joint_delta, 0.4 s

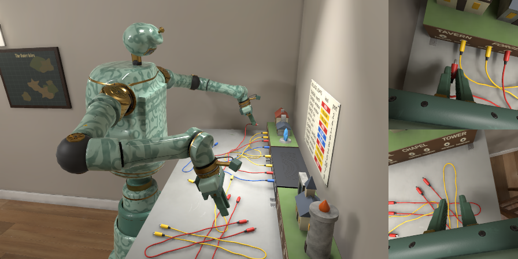R joints 60 81 -61 115 93 -82 60, 460 -413 163, 35 -1 -94, -1 -100 0, 24. L joints 60 68 -64 79 91 -65 28, 554 502 94, 42 0 -91, -2 -100 0, 11. Torso joints 338. Base. Camera 517 -1021 641, -20 91 -36, 98 20 -5

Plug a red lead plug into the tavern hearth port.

R499501500496500504494500 L500500500504498500505489 B499536500
